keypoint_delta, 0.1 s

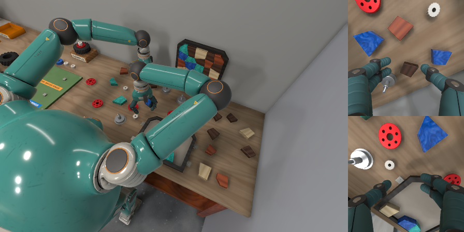R -99 648 495, 0 100 1, 90 0 44, 57, tips 0 -38 146, 12 36 146, -12 36 146. L -108 646 708, 2 100 0, -52 1 86, 58, tips 0 38 146, 12 -37 147, -12 -37 147. Base. Camera 1610, 6 81 58, 100 -7 0

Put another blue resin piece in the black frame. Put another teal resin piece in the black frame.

R536500497493500506509500493t500500500i500500500m500500500 L483500532498500504502500496t500500500i500500500m500500500
